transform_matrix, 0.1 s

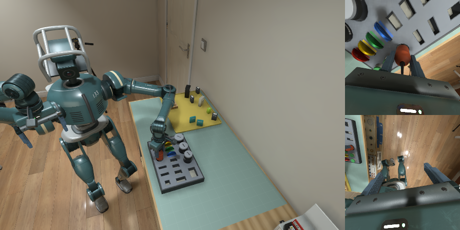R 355 -218 455, 0 0 -100, 0 -100 0, 110. L 462 208 91, 0 0 -100, 23 -97 0, 40. Base. Camera 1002 -220 984, -54 52 -66, 68 73 2
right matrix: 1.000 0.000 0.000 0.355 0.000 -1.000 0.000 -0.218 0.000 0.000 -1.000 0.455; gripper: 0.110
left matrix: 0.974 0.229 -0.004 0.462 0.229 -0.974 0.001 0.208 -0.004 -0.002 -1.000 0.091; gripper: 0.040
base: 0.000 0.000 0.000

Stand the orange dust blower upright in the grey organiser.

left matrix: 0.974 0.229 -0.004 0.461 0.229 -0.974 0.001 0.207 -0.004 -0.002 -1.000 0.085; gripper: 0.035
